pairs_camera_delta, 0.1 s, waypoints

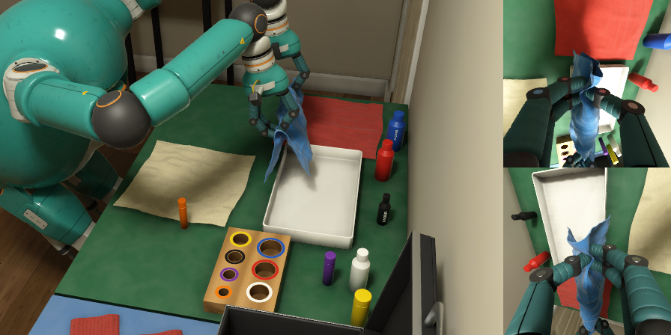R 56 -76 1194, 27 79 55, -94 10 32, 0, tips 0 -3 141, 12 8 144, -12 8 144. L 89 -173 1323, 26 80 55, 94 -9 -32, 0, tips 0 4 142, 12 -9 145, -12 -8 144. Base. Camera 847, 0 -79 -62

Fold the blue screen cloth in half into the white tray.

R: position x=+29 y=+26 z=-25 rotation rx=-1.0 ry=+2.6 rz=-3.3 grip=+1 thumb thumb_x=+0 thumb_y=+4 thumb_z=-1 index index_x=+0 index_y=-10 index_z=-5 middle middle_x=+0 middle_y=-11 middle_z=-6 | L: position x=+28 y=+26 z=-25 rotation rx=-1.4 ry=+2.7 rz=-3.5 thumb thumb_x=+0 thumb_y=-5 thumb_z=-2 index index_x=+0 index_y=+11 index_z=-5 middle middle_x=+0 middle_y=+10 middle_z=-5 | base forward=+0 left=-1 turn_left=+0.0
